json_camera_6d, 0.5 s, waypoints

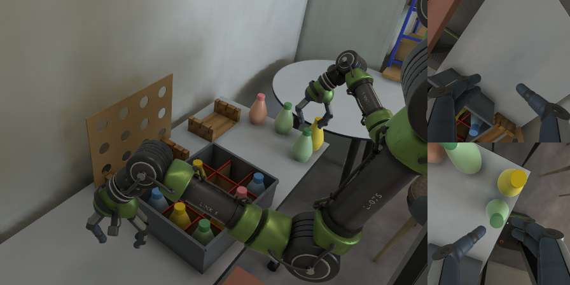R 335 -72 1330, -8 78 62, 99 14 -6, 43, tips 0 -31 145, 12 30 146, -12 30 147. L -208 212 860, -8 78 62, -100 -5 -7, 60, tips 0 39 146, 12 -38 147, -12 -38 146. Base. Camera 898, 8 -78 -62
{"right": {"position": [0.335, -0.072, 1.330], "rotation": [0.138, -0.603, 0.786, 0.988, 0.144, -0.062], "gripper": 0.043, "thumb": [0.000, -0.031, 0.145], "index": [0.012, 0.030, 0.146], "middle": [-0.012, 0.030, 0.147]}, "left": {"position": [-0.208, 0.212, 0.860], "rotation": [0.022, 0.619, -0.785, -0.997, -0.048, -0.065], "gripper": 0.060, "thumb": [0.000, 0.039, 0.146], "index": [0.012, -0.038, 0.147], "middle": [-0.012, -0.038, 0.146]}, "base": [0.000, 0.000, 0.000]}

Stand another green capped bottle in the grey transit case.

{"right": {"position": [0.332, -0.044, 1.352], "rotation": [0.138, -0.604, 0.785, 0.988, 0.144, -0.062], "gripper": 0.038, "thumb": [0.000, -0.028, 0.145], "index": [0.012, 0.026, 0.146], "middle": [-0.012, 0.025, 0.147]}, "left": {"position": [-0.208, 0.213, 0.860], "rotation": [0.020, 0.623, -0.782, -0.997, -0.049, -0.065], "gripper": 0.060, "thumb": [0.000, 0.039, 0.146], "index": [0.012, -0.038, 0.147], "middle": [-0.012, -0.038, 0.147]}, "base": [0.000, -0.001, 0.000]}
